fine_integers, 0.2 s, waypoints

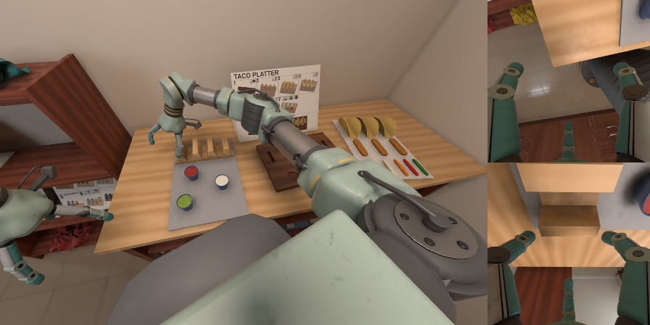R 657 -6 90, 11 36 -93, -69 70 19, 113, tips 0 -65 147, 55 32 147, -55 32 147. L 381 262 168, 0 0 -100, 0 -100 0, 142, tips 0 82 147, 71 -41 147, -71 -41 147. Base. Head -29 50. Camera 94 -35 554, 56 -31 -77, -48 -88 0
65694,-566,9010,-10507,26680,4347,11262,0,-6496,14691,5538,3206,14661,-5537,3207,14662,38068,26233,16812,31401,38,-24,14210,0,8201,14657,7109,-4105,14653,-7109,-4105,14653,0,0,0,-5021,8782

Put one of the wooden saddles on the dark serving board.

65689,-590,8255,-10500,26678,4348,11338,0,-6531,14687,5584,3220,14655,-5582,3220,14655,38093,26215,16810,31411,35,-24,14210,0,8202,14656,7109,-4105,14653,-7109,-4105,14653,0,-9,0,-5016,8782
